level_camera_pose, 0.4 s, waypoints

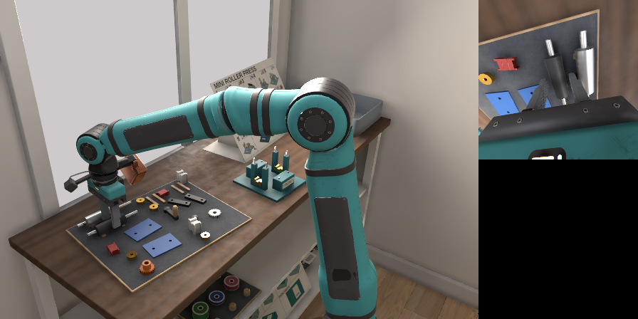R -334 700 954, 0 100 -1, -72 1 69, 42. Camera 740, 1 47 88, 100 -2 0
R416675488500600499428501569042

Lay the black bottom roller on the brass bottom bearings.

R417678488
